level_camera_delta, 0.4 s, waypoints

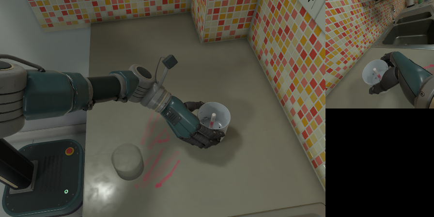R 112 559 340, 78 58 24, 29 0 -96, 82, tips 15 -8 124, 21 89 125, 4 89 125, -12 88 122, -27 94 107. Camera 633, -3 82 57, 100 3 0

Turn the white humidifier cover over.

R498483504489496508481t501539501i500482499m500492499r500493500l500492501
